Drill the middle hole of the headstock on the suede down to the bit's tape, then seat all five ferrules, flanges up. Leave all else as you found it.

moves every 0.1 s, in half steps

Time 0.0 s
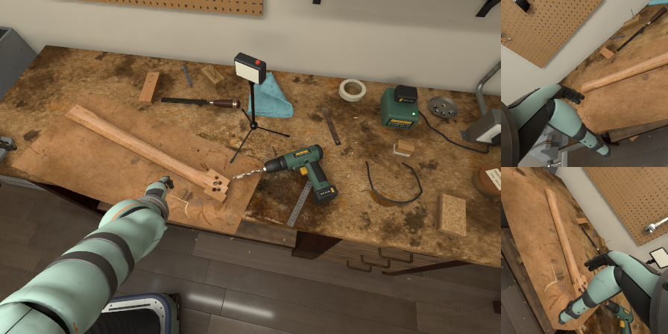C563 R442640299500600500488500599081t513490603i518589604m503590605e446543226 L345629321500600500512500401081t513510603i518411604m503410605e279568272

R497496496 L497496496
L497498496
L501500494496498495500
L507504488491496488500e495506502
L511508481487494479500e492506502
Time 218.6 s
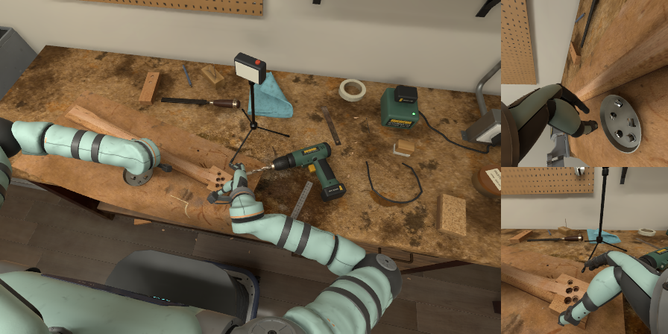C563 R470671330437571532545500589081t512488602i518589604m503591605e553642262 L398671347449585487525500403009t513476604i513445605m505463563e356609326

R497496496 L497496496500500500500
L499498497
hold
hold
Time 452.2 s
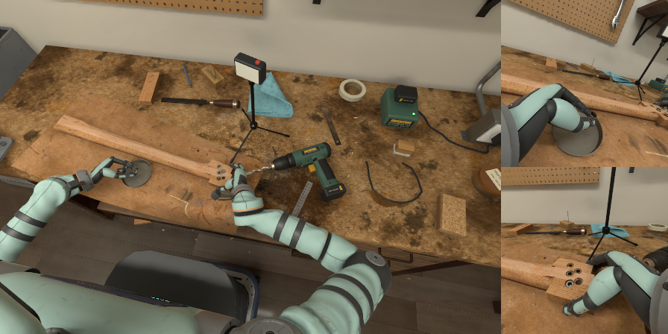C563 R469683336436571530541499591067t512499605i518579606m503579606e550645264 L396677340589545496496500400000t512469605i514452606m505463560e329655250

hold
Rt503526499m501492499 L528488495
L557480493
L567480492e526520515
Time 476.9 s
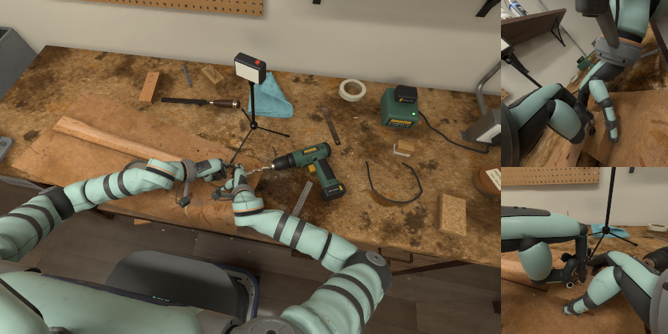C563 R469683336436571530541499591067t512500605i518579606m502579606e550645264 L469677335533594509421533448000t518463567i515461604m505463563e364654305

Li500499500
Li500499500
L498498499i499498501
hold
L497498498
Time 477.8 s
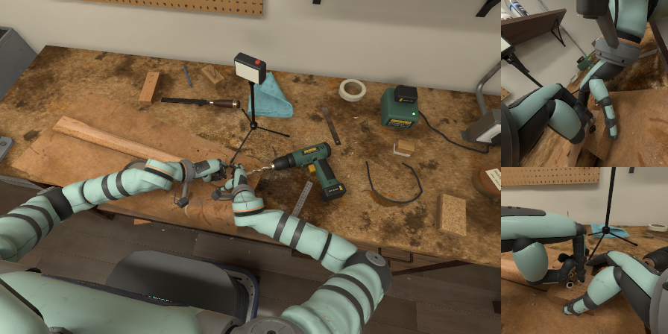C563 R469683336436571530541499591067t512500605i518579606m502579606e550645264 L468677335533594509421533448000t518463567i514458605m505463563e363654304

L494498499
Li500501500
hold
Li500502499
Li500503499
hold
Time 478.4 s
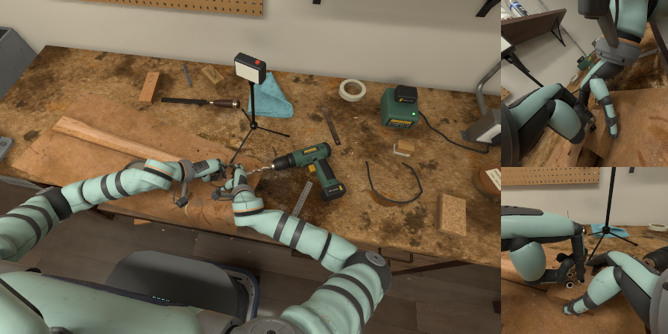C563 R469683336436571530541499591067t512500605i518579606m502579606e550645264 L467677335533594509421533448000t518463567i514457605m505463563e363654304

Rt501527499 Li501504499
L499498497i500503499
L501498498i501504499
L505498498i501504499
hold
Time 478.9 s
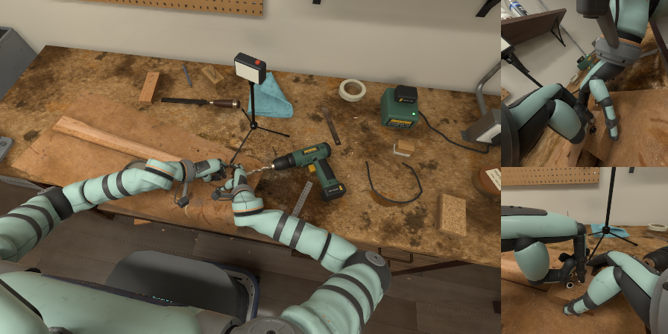C563 R469683336436571530542499591067t511500605i518579606m502579606e550645264 L468677335533594509421532448000t518463567i515460605m505463563e364654305

L501500498i500503499
L500500500
L496500503i500502499
L494498503
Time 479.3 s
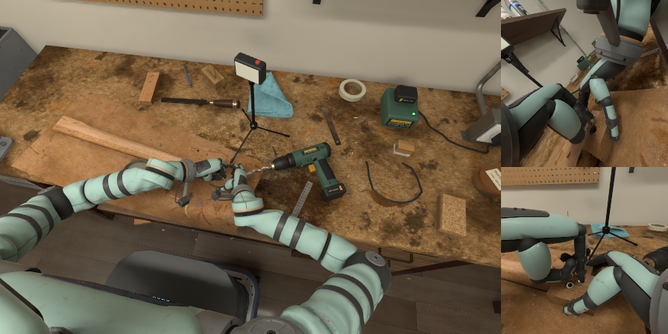C563 R469683336436571530542499591067t511500605i518579606m502579606e550645264 L468677336533594509421533448000t518463567i515461604m505463563e364654305

L492498502i500501499
L492498502
L493498501
L494498499
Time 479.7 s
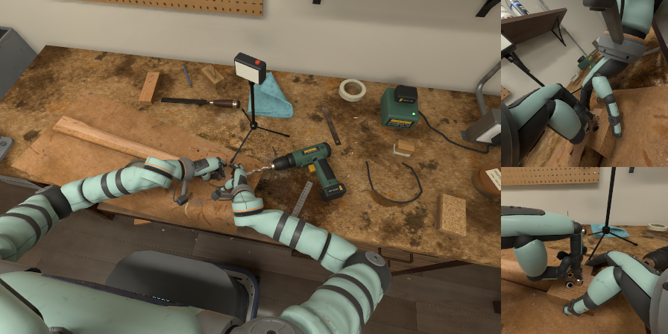C563 R469683336436571530542499591067t511500605i518579606m502579606e550645264 L467677336533594509421533448000t518463568i515461604m505463563e363653305

hold
hold
hold
L497500494
L495498493
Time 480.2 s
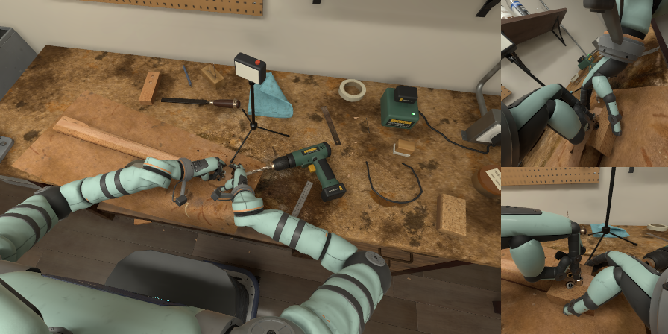C563 R469683336436571530542499591067t511500605i518579606m502579606e550645264 L467677336533594509421533448000t518463568i515462604m505463563e362653305

L496498491
L499500490
Rt503527499 L500498491e499498502
L502498492i500499500e503496504
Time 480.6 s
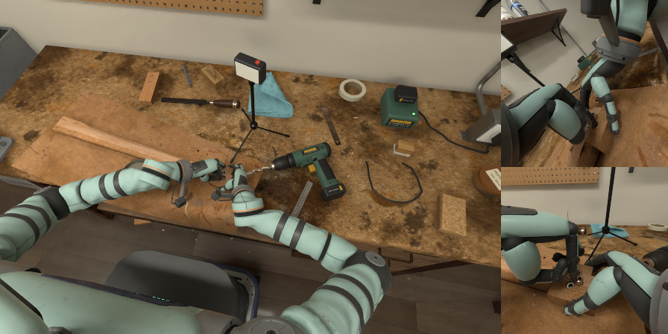C563 R469683336436571530542499591067t511499605i517579606m502579606e550645264 L466676335533594509421533448000t518463568i515462604m505463563e362653305

L506498494
Li499498500
hold
L501500498
Li499497500
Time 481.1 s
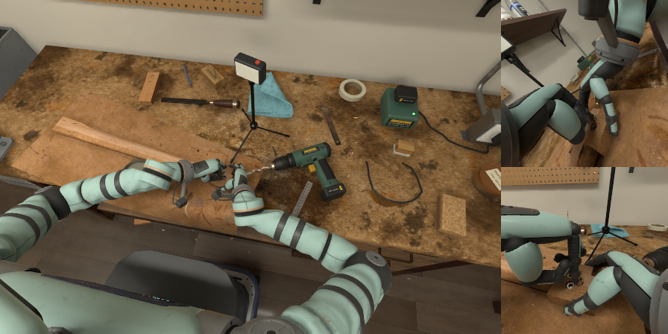C563 R469683336436571530541499591067t511500605i517579605m502579606e550645264 L467677335533594509421533448000t518463568i515463603m505463563e362653305

Li499496501
Li499495501
Rt505527499 Li499494501
Li499494501
Li499493501
Li498492502
L501502498i498492502
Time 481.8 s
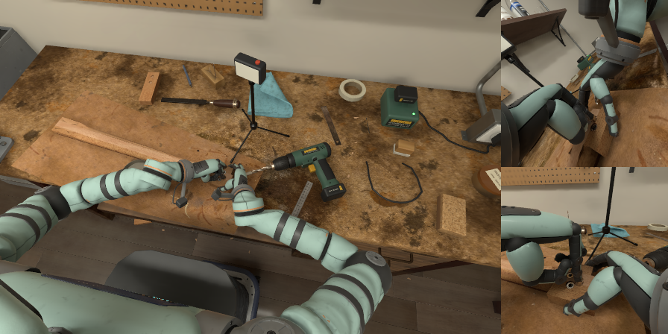C563 R469683336436571530541499591067t511500605i517579605m502580606e550645264 L467677335533594509421533448000t518463568i514460605m505463563e362653305

L502504497i498491501
hold
L500502496
hold
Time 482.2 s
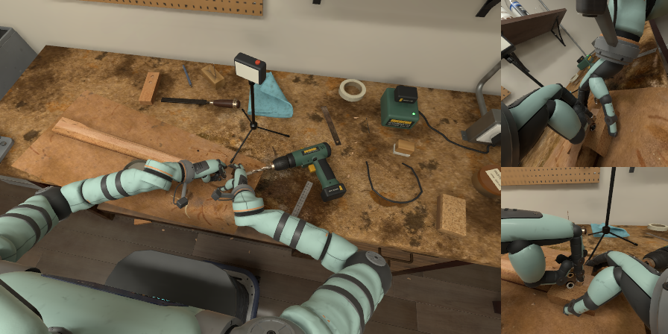C563 R469683336436571530541499591067t511500605i517579605m502580606e550645264 L467677335533594509421533448000t518463567i514457606m505463563e363653305

hold
Li499495500
Li499496500
Li499496500
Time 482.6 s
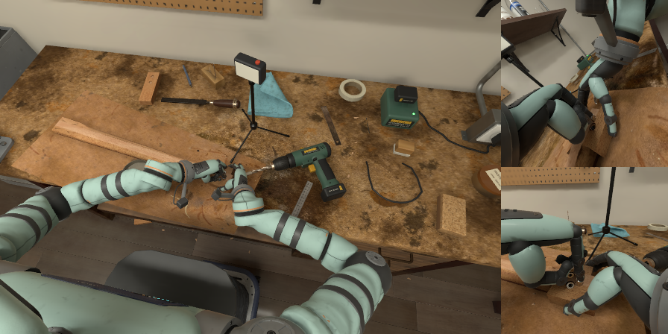C563 R469683336436571530541499591067t511500605i517579605m502580606e550645264 L467677335533594509421533448000t518463567i514456606m505463563e363653305

Li499496500
Li499496500
L501502494
L500502491i499497500
hold
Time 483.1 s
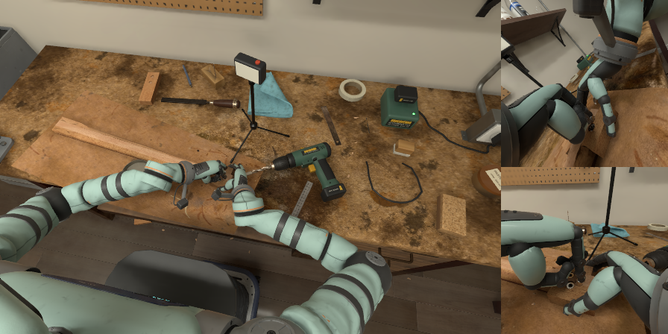C563 R469683336436571530541499591067t511500605i517579605m502580606e550645264 L467677334533594509421533448000t518463567i514456606m505463563e363654304

L497500494
L495500497
L492500502i500499500
Li500500499
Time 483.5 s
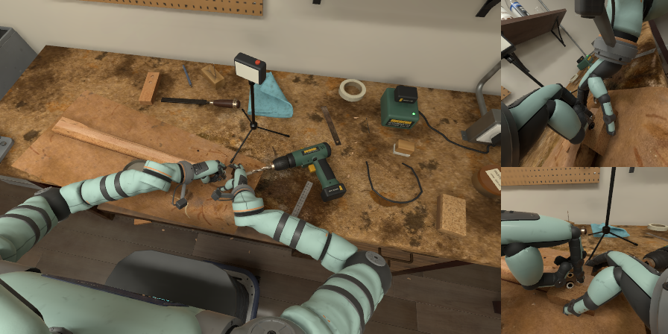C563 R469683336436571530541499591067t511500605i518579605m502579606e550645264 L467677334533594509421533448000t518463567i514455606m505463563e362653304

Li500500499
L497502496i500501499
L498502495i500501499
hold
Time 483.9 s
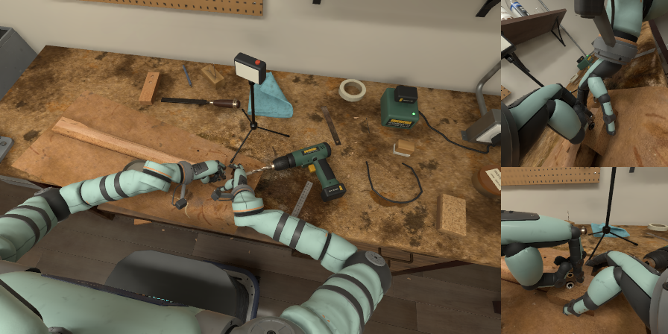C563 R469683336436571530541499591067t512500605i518579606m502579606e550645264 L467677334533594509421533448000t518463567i514455606m505463563e362654304

Li500502499
Li500502499
hold
Li500503499
hold
L499500497
L499496497
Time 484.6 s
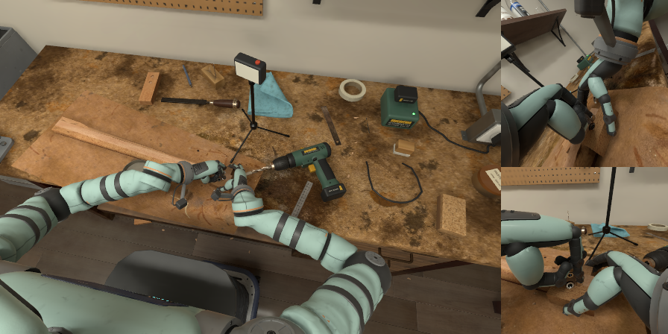C563 R469683336436571530541499591067t512499605i518579606m502579606e550645264 L467677334533594509421533448000t518463567i514456606m505463563e362654304

L499490497i500503498
L498488499
L498490499i500501499
L498496499
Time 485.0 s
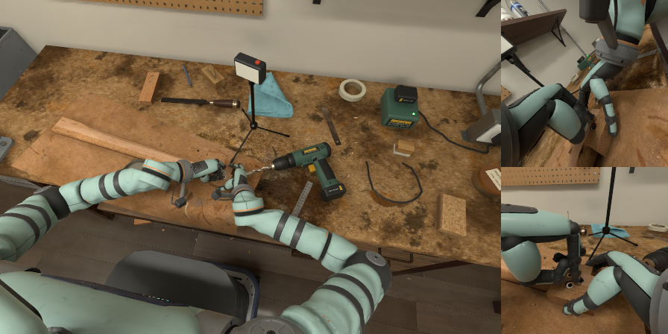C563 R469683336436571530541499591067t512500605i518579605m503579606e550645264 L467676335533594509421532448000t518463567i515462604m505463563e362653305

L498502499
L499504497
L499506497
L499506497
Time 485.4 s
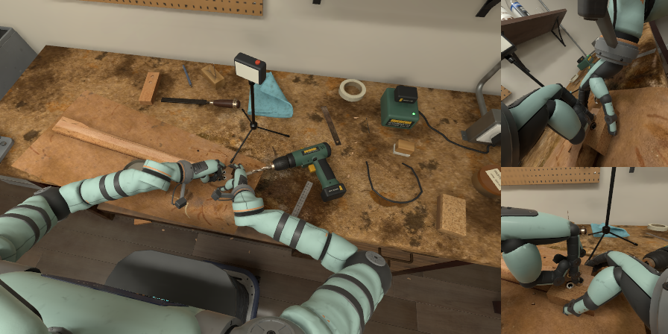C563 R469683336436571530541499591067t511500605i517579605m502579606e550645264 L467677335533594509421533448000t518463568i515462604m505463563e362653304

L499506497
L499506497
Li500497501
hold
Rt506527499
Li499496501
hold
L499504497
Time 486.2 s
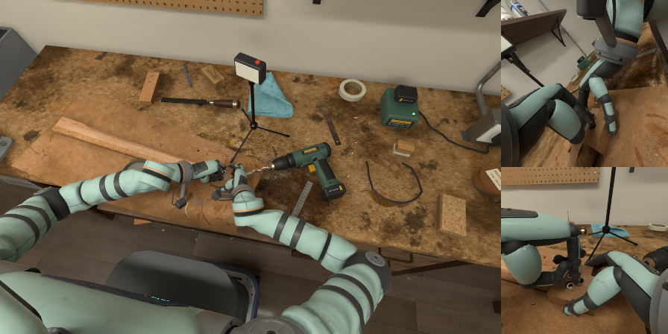C563 R469683336436571530541499591067t511500605i517579605m502579606e550645264 L467677334533594509421533448000t518463568i515462604m505463563e362653304

L499498497
L500490500i499496501
L501484503i499496501
L501482503i499495501
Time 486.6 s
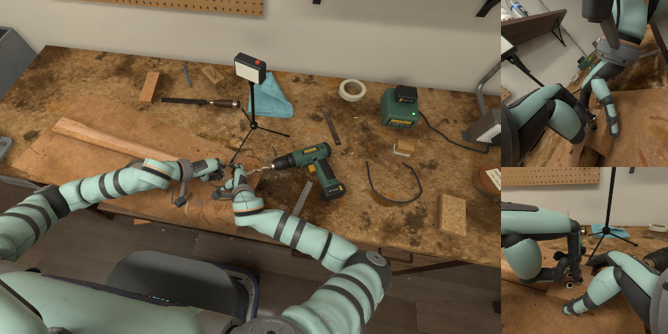C563 R469683336436571530541499591067t512500605i518579605m503579606e550645264 L467675335533594509421532448000t518463568i515461604m505463563e362653305

L503482504i499497501
L503486502i500498501
Li500499500
Li500501500
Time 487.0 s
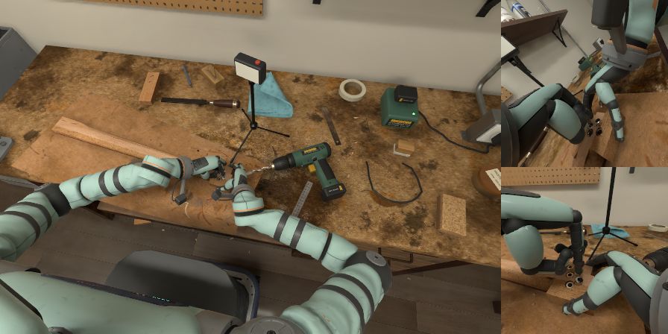C563 R469683336436571530541499591067t513500605i518579605m503579606e550645264 L467673336533594509421532448000t518463567i514459605m505463563e363652306

L499496497
hold
hold
L500504496
Rt503527499 L499510493
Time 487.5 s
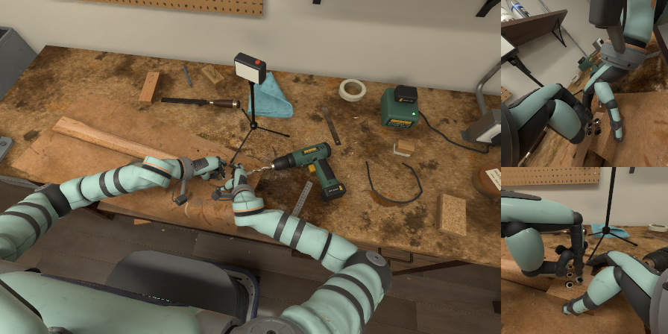C563 R469683336436571530541499591067t513500605i518579605m503579606e550645264 L468674335533594509421533448000t518463567i514460605m505463563e363652306

L499512493
L498510495
L497508496
L497506498
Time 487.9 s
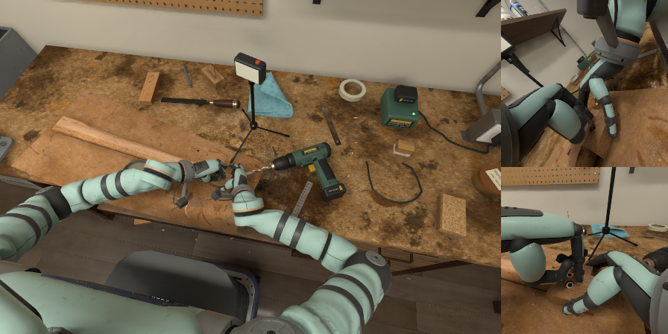C563 R469683336436571530541499591067t512500605i518579605m503579606e550645264 L467677335533594509421533448000t518463567i514460605m505463563e363653305

L497506498
L497508498
L495508497
L495510497
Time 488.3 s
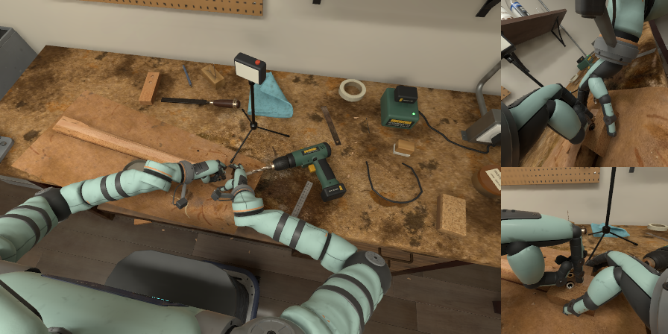C563 R469683336436571530541499591067t512500605i517579605m502579606e550645264 L467677335533594509421533448000t518463567i514458605m505463563e362654304

hold
hold
L498510499
Li500503499
hold
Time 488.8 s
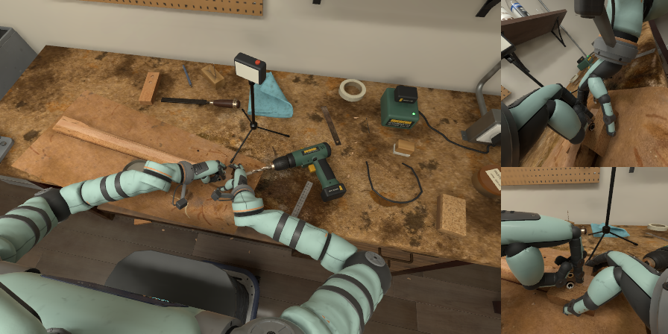C563 R469683336436571530541499591067t512500605i517579605m502579606e550645264 L467678334534594509421533448000t518463567i514458605m505463563e362654304

Li501504499
hold
L498512499
L497514498
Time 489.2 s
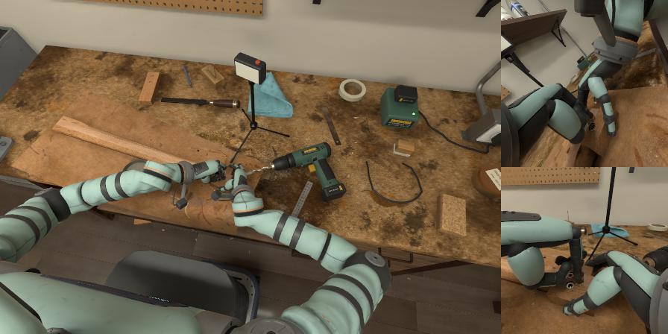C563 R469683336436571530541499591067t511500605i517579605m502579606e550645264 L467678335534594509421533448000t518463567i515459605m505463563e362654304

L497516498i500504499
L496516500
hold
hold
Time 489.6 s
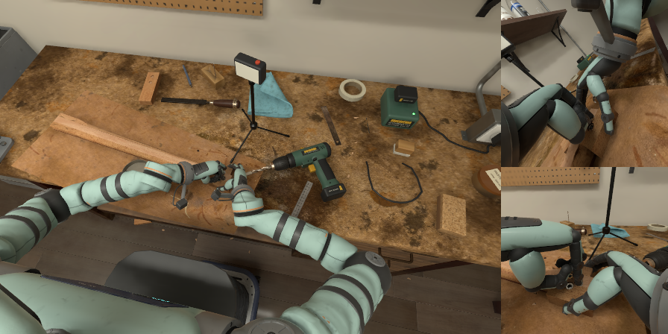C563 R469683336436571530541499591067t513500605i518579606m502579605e550645264 L467678335534594509421533448000t518463567i514460605m505463563e362654304

hold
hold
L498518499
Rt502526499 L498520499
L498520499
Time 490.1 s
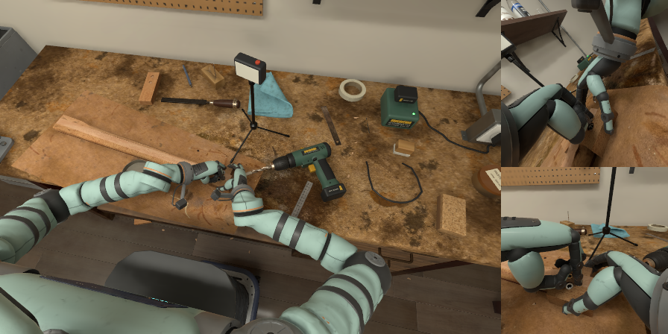C563 R469683336436571530541499591067t513500605i518579606m502579605e550645264 L467678334534594509422534448000t518463567i514459605m505463563e362654303

L498520499i501504499
hold
hold
Li500503499
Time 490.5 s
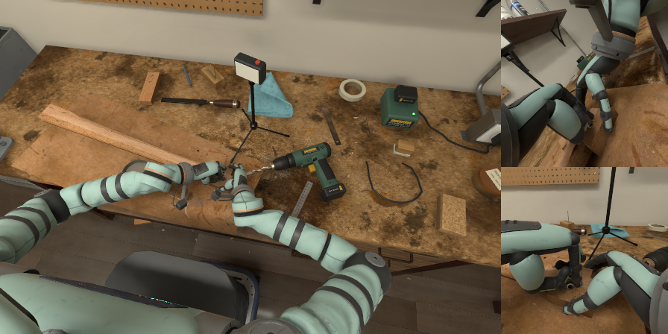C563 R469683336436571530541499591067t512500605i518579606m502579605e550645264 L467679335534594509421533448000t518463567i515461604m505463563e362654303

hold
Li500502499
Li500502499
Li500502499
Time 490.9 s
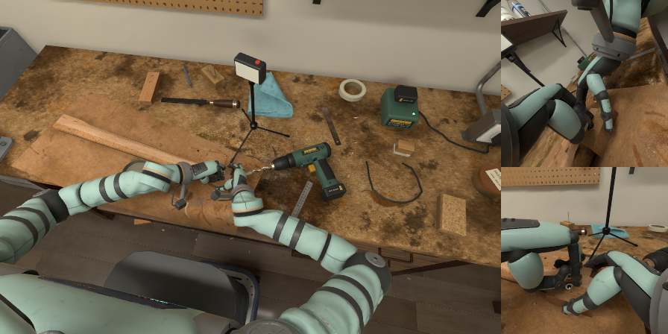C563 R469682336436571530541499591067t513500605i518579606m503579605e550645264 L466678334534593510422534448000t518463567i515461604m505463563e362654303

L501518498i500503499
Rt500526499 L501516498i500502499
L501512498
L499508497
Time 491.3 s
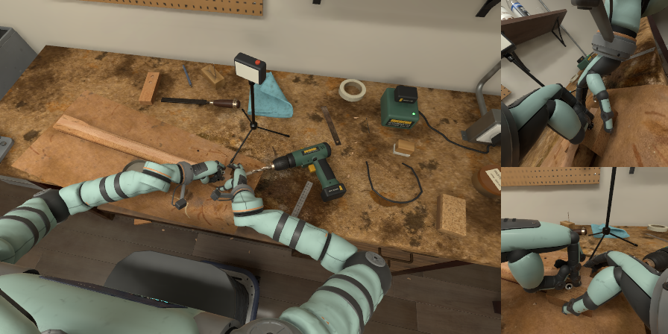C563 R469682336436571530541499591067t513500605i518579606m503579605e550645264 L466678335534594509421533448000t518463567i515462604m505463563e362654304

L499506497
L499502497
L499500497i500501500
L499498497
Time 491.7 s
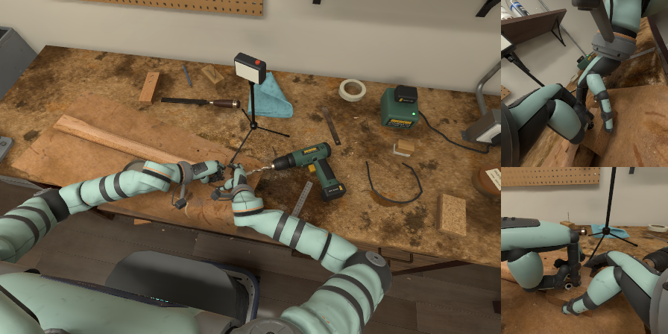C563 R469682336436571530541499591067t514499605i519579606m503579605e550645264 L466678334533594509421533448000t518463568i515461604m505463563e362654304

L499492497
L498482499i500501500
L496464500i500499500
L489452499i500498501
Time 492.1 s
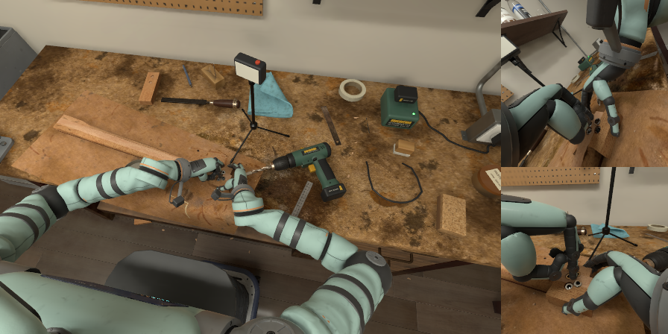C563 R469682336436571530541499591067t513500605i518579606m503579605e550645264 L465673335533594509421533448000t518463567i515462604m505463563e361652305

L465446501
L448446503
L462466502
L488488498
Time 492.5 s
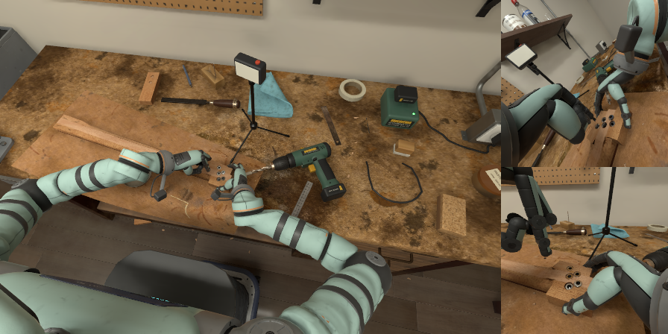C563 R469682336436571530541499591067t513500605i518579606m503579605e550645264 L458664335533594509421533448000t518463567i515460605m505463563e354646307

Rt499527500m501491500
L501498498
hold
hold
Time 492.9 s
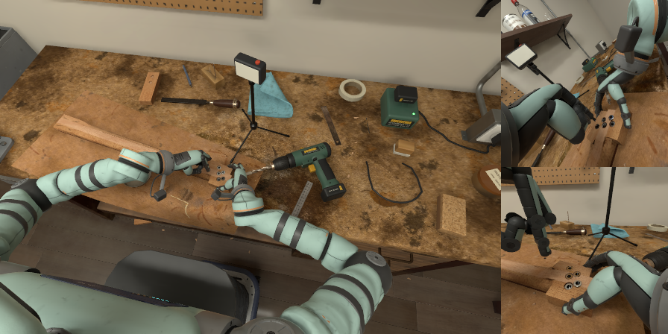C563 R469682336436571530541499591067t513499605i518579606m503579605e550645264 L458664335533594509421533448000t518463567i515460605m505463563e354646307

L511514497
L524528498
L529532498
L527532497
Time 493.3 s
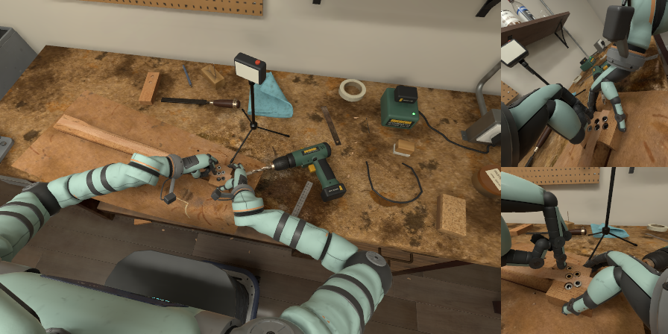C563 R469682336436571530541499591067t513499605i518579606m503579605e550644264 L463670335533594509421532448000t518463567i515460605m505463563e358650306

L527532497
L524530498
L515524497
L504516497
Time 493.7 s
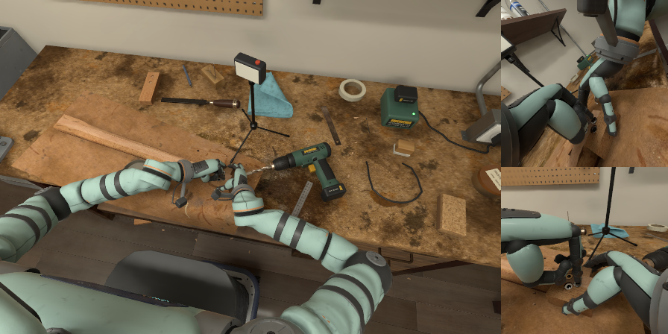C563 R469682336436571530541499591067t513499605i518579606m503579605e550644264 L467677335533594509421532448000t518463567i515460605m505463563e362653304

L499510497
L498506499
Rt498526499 L496504500
L496506500
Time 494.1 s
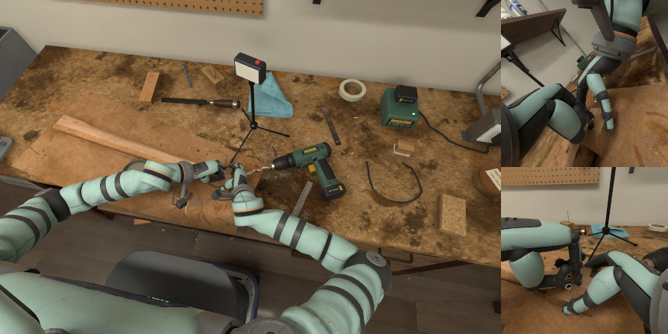C563 R469682336436571530541499591067t512499605i518579606m503579605e550644264 L467678335533594509421533448000t518463567i515459605m505463563e362654304

L493508501
L492508502
L494508503
L494510503i500503499
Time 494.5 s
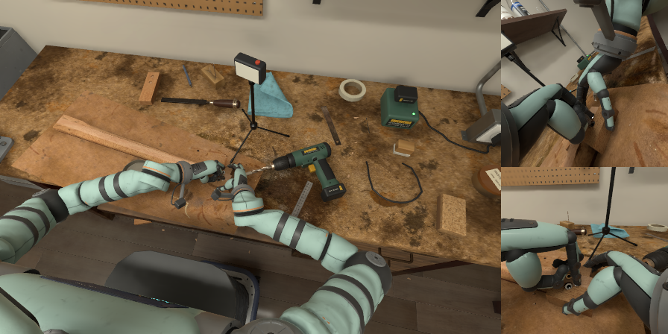C563 R469682336436571530541499591067t512500605i518579606m504579605e550645264 L466678335534594509421533448000t518463567i515457605m505463563e361654303

hold
Li500504499
Li500505498
hold
Li500505498
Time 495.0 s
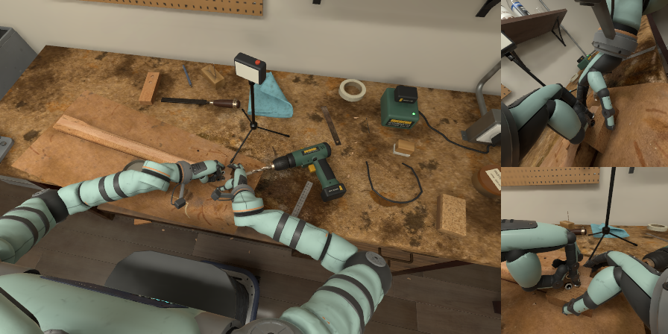C563 R469682336436571530541499591067t512499605i518579606m504579605e550645264 L466679335534594509421533448000t518463567i514458605m505463563e361654303

hold
hold
L499508497
L500510496
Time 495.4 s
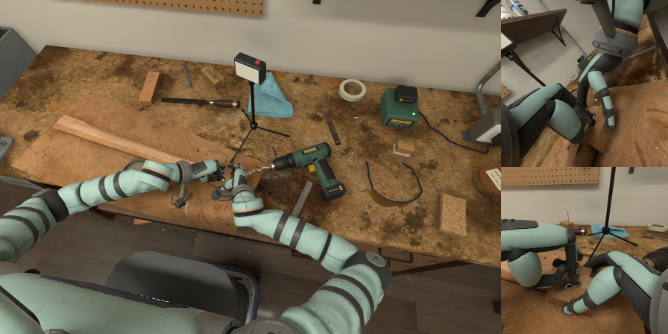C563 R469682336436571530541499591067t512499605i518578606m504579606e550645264 L466679335533594509421533448000t518463567i514460604m505463563e361654303

L503510495i500503499
L504510493
Rt501526499 L504512493
Li500501499
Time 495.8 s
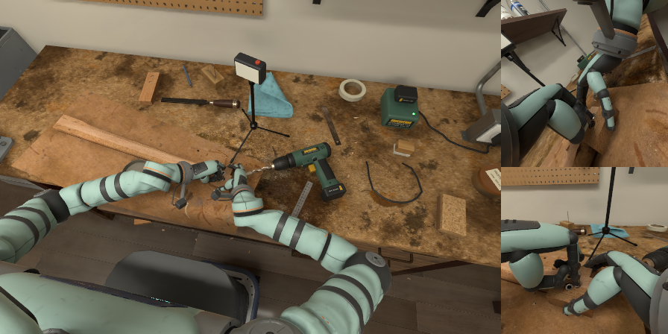C563 R469683336436571530542499591067t511499605i518578606m503579606e550645264 L466679335533594510422533448000t518463567i515460604m505463563e362654303

L503514495
Rt503526498i500482500m500489499
L497508496i499498501
hold
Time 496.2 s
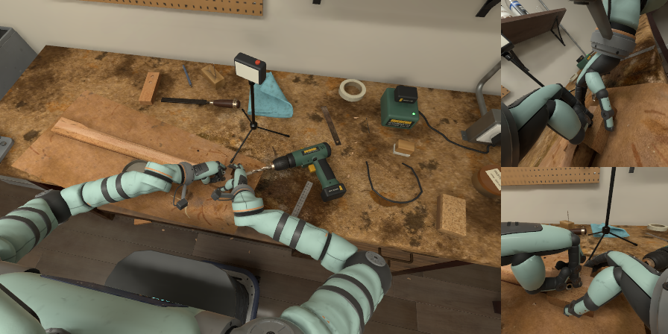C563 R469683336436571530541499591066t510499604i518578606m503579606e550645264 L467679335533594509421533448000t518463568i515462604m505463563e362654303

Li499500500
Rt504528499m500490499 Li499499500
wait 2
L499514497i499499500
L499516497
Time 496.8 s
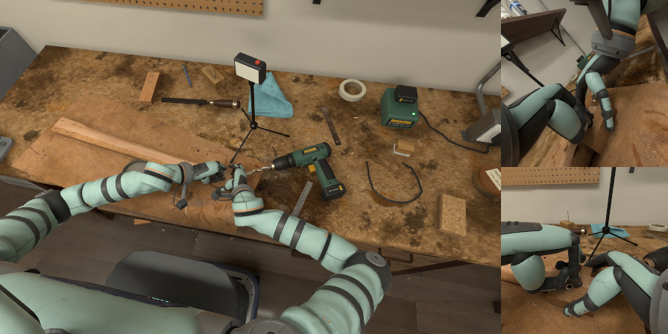C563 R469683336436571530541499591067t510499604i518578606m503579606e550645264 L467679335534594509421533448000t518463568i515462604m505463563e362654303

Rt505528499i499482500 Li499497500
Li499497501
Li499496501
Li499498500
Li499497500
Rt506528499 Li499498500
hold
Li499497500
L498512499i499495501
L499510497i498494501
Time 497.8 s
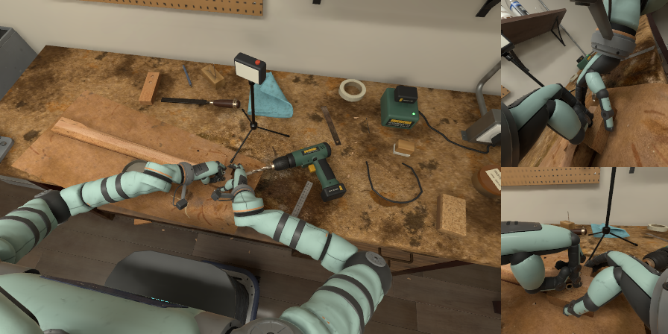C563 R469683336436571530541499591067t511499604i517578606m503579606e550645264 L467679335534594509421533448000t518463568i515462604m505463563e362654303

L499508497i499496500
L499506497i499495501
L501504498i498495501
L501504498i498494501
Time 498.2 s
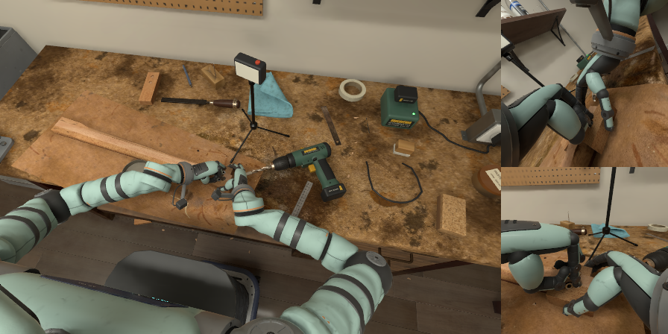C563 R469683336436571529541499591067t511499604i517578606m503579606e550644264 L467679335533594509421533448000t518463568i515461604m505463563e362654303

L499498497i498494501
L499492497i498493501
L498482499i498492501
L492464498i498492501
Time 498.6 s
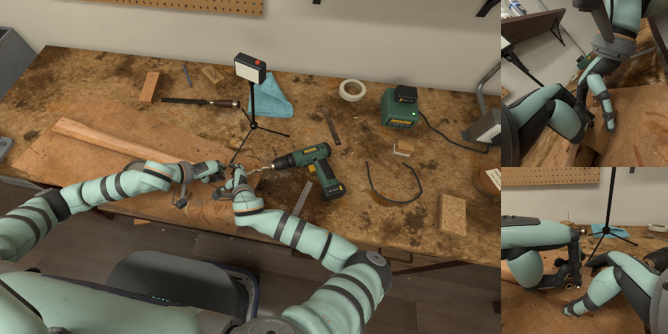C563 R469683336436571529541499591067t511499604i517578606m503579606e550645264 L467678335533594509421532448000t518463567i514459605m505463563e362654304

L481448496i500499500
L460440498i500502499
L444446501
L461466501
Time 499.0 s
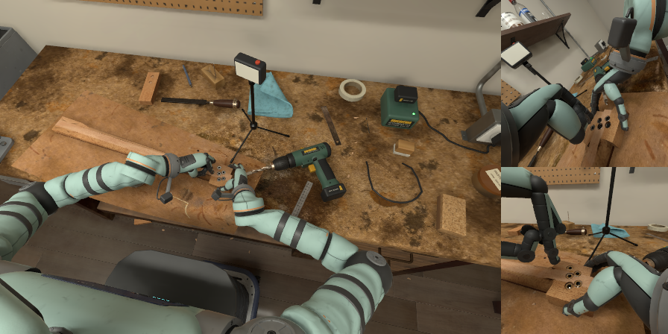C563 R469683336436571530541499591067t512499604i517578606m503578606e550645264 L459666335533594509421533448000t518463567i515461604m505463563e355648306

Li500499500
Li500499500
L501498498i500499500
Li500499500
